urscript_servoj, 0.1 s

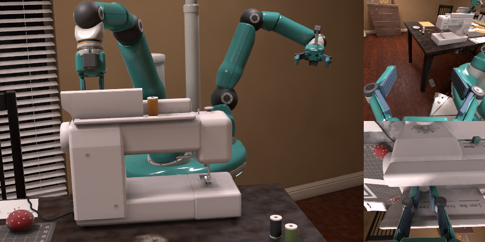R joints 61 -2 72 -3 75 -19, 252 -638 290, 24 -22 -95, 70 72 1, 18. L joints 46 2 100 53 101 63, 372 315 302, 33 -91 -24, -93 -36 7, 96. Torso joints 535. Camera 1196 -1438 542, -62 75 -23, 77 63 -3
servoj([1.0602, -0.0364, 1.2524, -0.0543, 1.3041, -0.3337]) # right
rq_move(206) # right
servoj([0.7983, 0.0411, 1.7507, 0.9198, 1.7701, 1.0944]) # left
rq_move(0) # left
set_torso([0.535])

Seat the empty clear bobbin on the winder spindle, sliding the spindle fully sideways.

servoj([1.0640, -0.0389, 1.2755, -0.0527, 1.2829, -0.3363]) # right
rq_move(221) # right
